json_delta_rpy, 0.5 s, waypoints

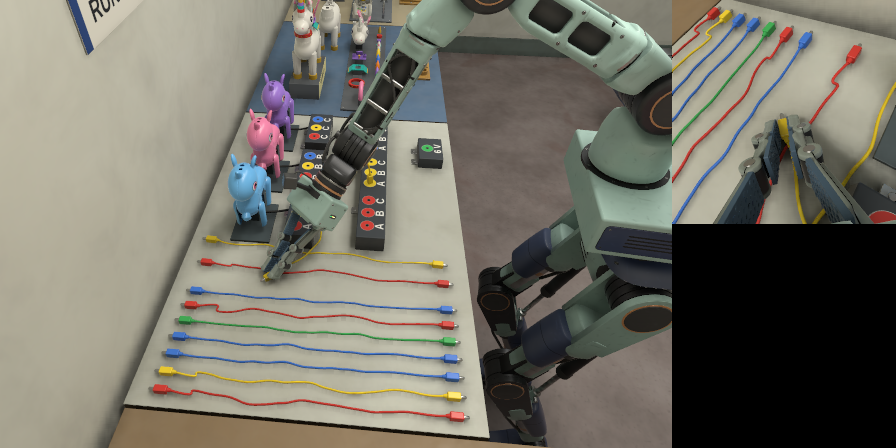R 650 213 25, 46 54 -71, 76 -65 1, 11. Base. Camera 419 800 749, 13 -70 -70, -98 -19 1

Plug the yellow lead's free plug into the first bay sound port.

{"arm": {"position": {"x": -20.8, "y": -6.7, "z": 80.1}, "rotation": {"roll": -5.1, "pitch": 4.8, "yaw": -26.6}, "grip": 0.00}, "base": {"forward": -0.1, "left": 0.0, "turn_left": 0.0}}
